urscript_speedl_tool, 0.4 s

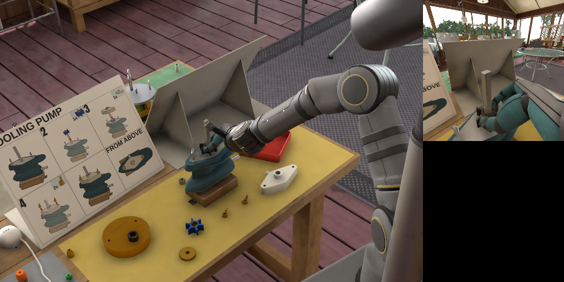R -60 854 1116, -67 71 22, 32 0 95, 11, tips 13 21 105, 13 54 105, 6 37 55. Base. Camera 1013, -4 60 80, 100 6 0

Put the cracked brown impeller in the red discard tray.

speedl(in_tool([0.017, -0.001, -0.016, 0.00, 0.00, 0.00]), a=5)
rq_move(255)
set_thumb([0.000, 0.000, 0.000])
set_index([0.000, 0.000, 0.000])
set_middle([0.000, 0.003, -0.004])
set_base([0.000, 0.000, 0.000])
